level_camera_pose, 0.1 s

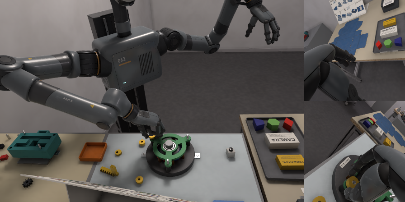R -69 588 590, 2 100 -1, 99 -2 10, 24, tips 17 25 124, 25 66 125, 6 65 125, -13 40 66. L 437 382 934, 0 100 0, -52 0 85, 96, tips 17 13 122, 29 -106 123, 6 -107 125, -18 -107 121. Base. Camera 663, -7 58 81, 99 12 0
R483647398502600499599498510024t500500500i500500500m500500500r500500500 L609595484500600500448500585096t500500500i500500500m500500500r500500500 B500500500

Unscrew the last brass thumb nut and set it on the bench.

R483647398501600499598499522006t500505499i499497499m500498499
